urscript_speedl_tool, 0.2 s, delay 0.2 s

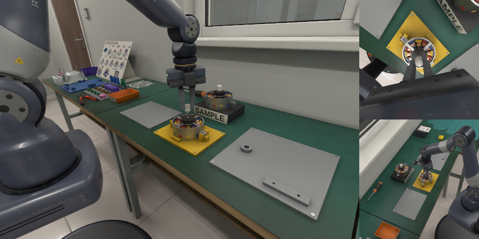R 12 233 556, 1 100 0, 97 -1 25, 20. Base. Camera 343, -2 45 89, 100 6 0

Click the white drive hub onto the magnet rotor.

speedl(in_tool([-0.002, 0.000, 0.024, 0.05, 0.04, -0.04]), a=5)
rq_move(255)
set_base([0.000, 0.000, 0.00])
